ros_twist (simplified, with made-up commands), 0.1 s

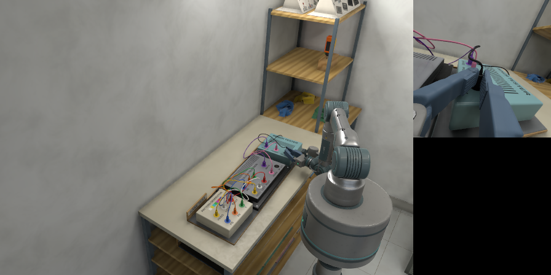R 301 -554 92, 84 -54 -1, -54 -84 1, 9. Base. Camera 226 1228 1325, 26 -79 -55, -95 -30 -2

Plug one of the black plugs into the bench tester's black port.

twist: {linear: {x: 0.008, y: -0.018, z: 0.056}, angular: {x: 0.00, y: 0.00, z: 0.00}}
gripper: {position: 0.006}
cmd_vel: {linear: {x: 0.000, y: 0.000}, angular: {z: 0.00}}
